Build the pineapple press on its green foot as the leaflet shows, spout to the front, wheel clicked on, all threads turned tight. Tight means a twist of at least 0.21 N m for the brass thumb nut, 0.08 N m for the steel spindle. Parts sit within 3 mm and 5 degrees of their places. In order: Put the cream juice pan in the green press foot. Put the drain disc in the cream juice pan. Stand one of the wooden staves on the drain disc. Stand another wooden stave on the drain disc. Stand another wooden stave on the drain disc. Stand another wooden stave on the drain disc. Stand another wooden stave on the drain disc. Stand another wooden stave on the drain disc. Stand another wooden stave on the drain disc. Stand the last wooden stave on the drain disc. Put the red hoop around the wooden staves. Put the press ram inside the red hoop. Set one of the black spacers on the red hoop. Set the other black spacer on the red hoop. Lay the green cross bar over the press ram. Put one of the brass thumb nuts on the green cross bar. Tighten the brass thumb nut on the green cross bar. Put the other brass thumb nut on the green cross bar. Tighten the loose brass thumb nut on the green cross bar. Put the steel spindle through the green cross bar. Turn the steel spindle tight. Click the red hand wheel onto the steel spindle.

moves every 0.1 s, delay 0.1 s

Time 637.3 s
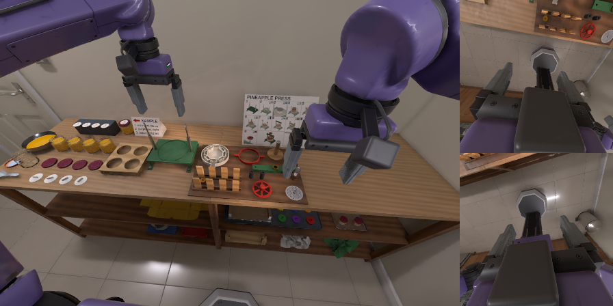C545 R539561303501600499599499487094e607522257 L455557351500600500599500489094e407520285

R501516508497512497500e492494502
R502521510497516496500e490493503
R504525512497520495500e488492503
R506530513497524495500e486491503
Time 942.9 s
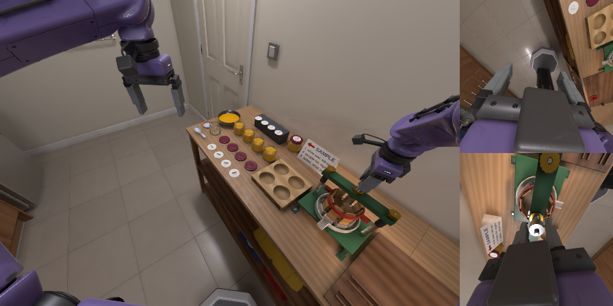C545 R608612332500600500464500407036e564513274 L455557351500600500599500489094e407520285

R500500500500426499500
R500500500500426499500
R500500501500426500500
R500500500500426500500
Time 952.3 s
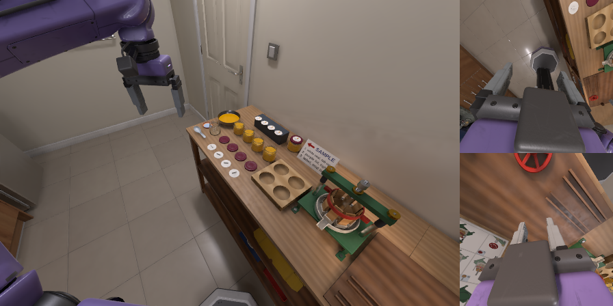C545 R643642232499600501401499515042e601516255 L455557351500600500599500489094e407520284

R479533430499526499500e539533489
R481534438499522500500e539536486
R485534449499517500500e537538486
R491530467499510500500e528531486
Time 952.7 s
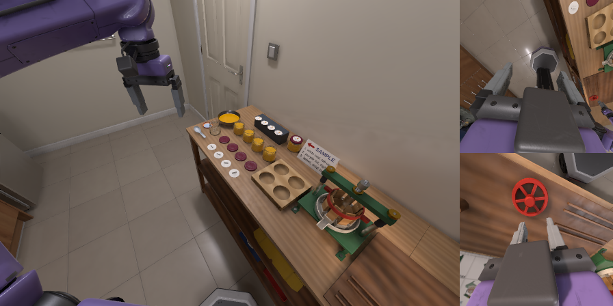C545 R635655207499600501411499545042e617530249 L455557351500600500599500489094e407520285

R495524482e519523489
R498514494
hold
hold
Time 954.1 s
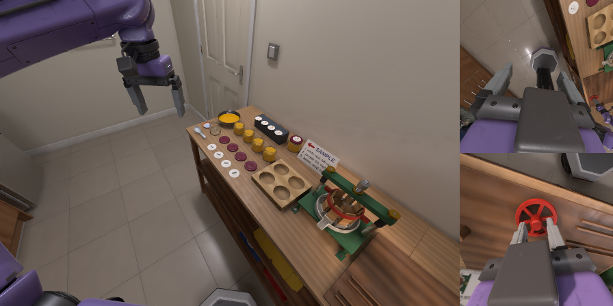C545 R635667203500600500413500549042e625540246 L455557351500600500599500489094e407520285

hold
hold
R499500500500500500460
R499500500500500500460
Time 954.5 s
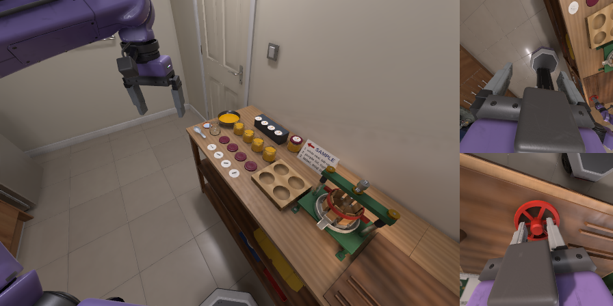C545 R636670203500600500413500549042e626543244 L455558351500600500599500489094e407520285

R500500500500500500460
R500500500500500500490
R500500500500500500490
R500500500500500500490
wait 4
R500490501
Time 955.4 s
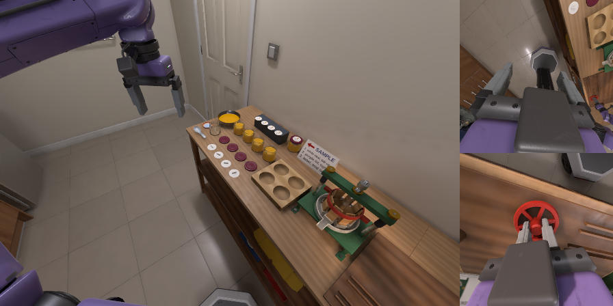C545 R635670202500600500413500549025e626543244 L455558351500600500599500489094e407520285

R501479505500498500500
R505464519500490500500
R509455536501480500500
R514453554500470500500
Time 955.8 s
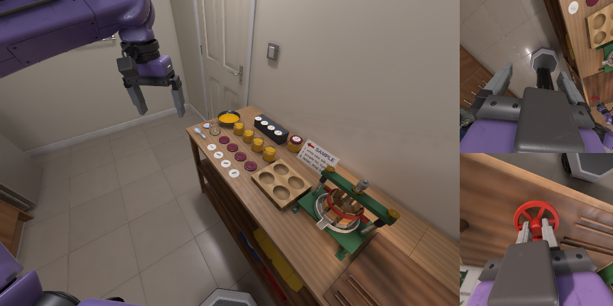C545 R636662206500600500410500544025e623538248 L455557351500600500599500489094e407520285

R516456565500463500500
R517459571500460500500e450476547
R517460572500459500500e449481542
R515460573500458500500e449484536
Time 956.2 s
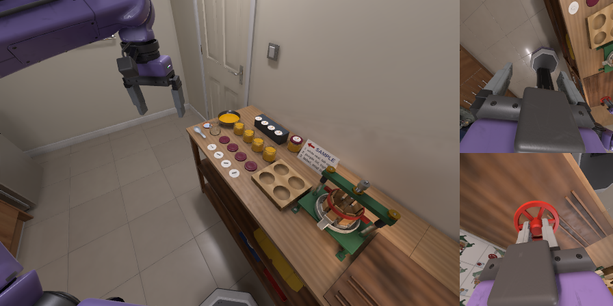C545 R643645231501600500400501496025e603525268 L455557351500600500599500489094e407520284

R511460574501458500500e450485528
R505459574501457500500
R498459574501457500500
R493459574500457500500
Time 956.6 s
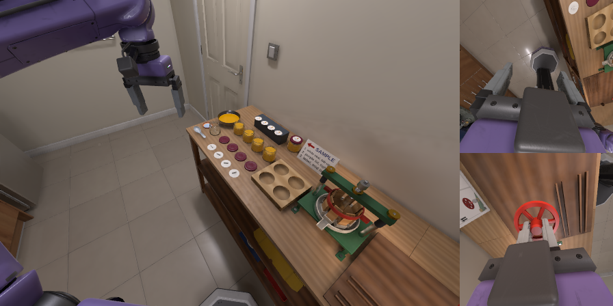C545 R645633253501600500412501453025e590521275 L455558351500600500599500489094e407520285

R488460574500456501500
R485460574500456501500e458491502
R483460573501457500500e463493499
R480462568501463500500
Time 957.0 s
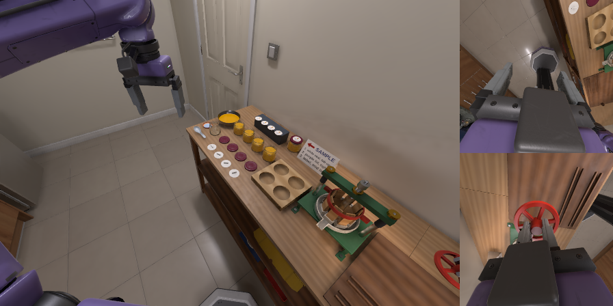C545 R641619279501600500447500415025e573517278 L455557351500600500599500489094e407520285

R477464562501468500500
R470466557501470501500
R464467555501468501500
R460468553501466501500
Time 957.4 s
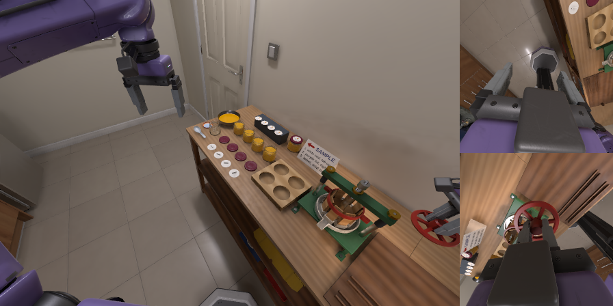C545 R632607300501600500485500401025e562515276 L455557351500600500599500489094e407520284

R460470552500465500500e477497493
R459470553500463500500e481498495
R459470553501462500500e485499496
R463477548501466501500
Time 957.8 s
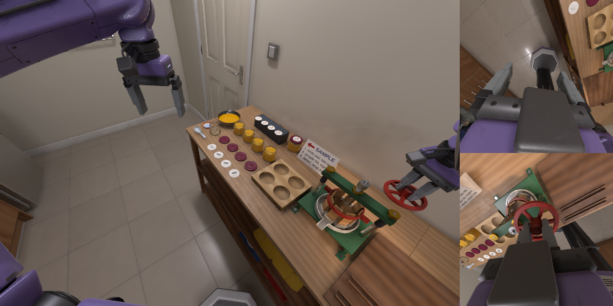C545 R618596318501600500527499404025e553514274 L455557351500600500599500489094e407520285

R470487539501474501500
R481501525501484501500e504501501
R490510514e508499500
R496511505e508498499
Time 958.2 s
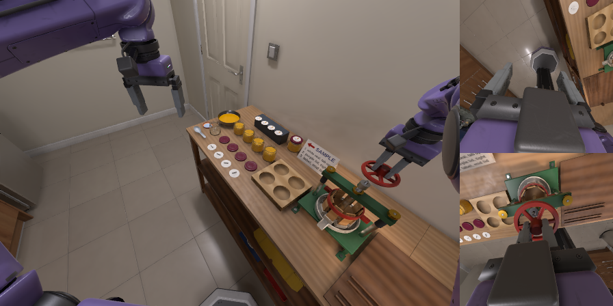C545 R609593331501600500554500416025e551514274 L455557351500600500599500489094e407520284

hold
hold
hold
hold
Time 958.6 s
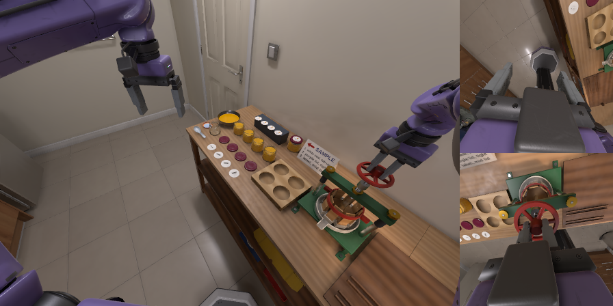C545 R608595331500600501555501416025e553513273 L455557351500600500599500489094e407520285

R500499500
hold
hold
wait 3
R500500500
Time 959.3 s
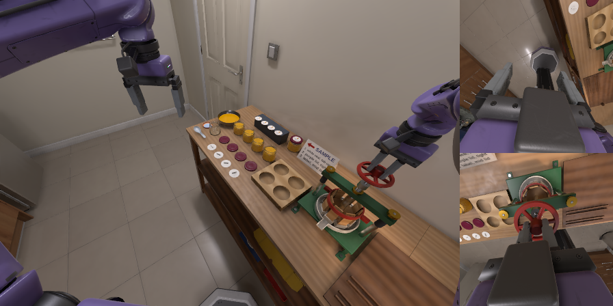C545 R608595331500600501555501416025e553513273 L455557351500600500599500489094e407520285

R500501501499500500500
R500503501
R500504500
R500506500
R500506500
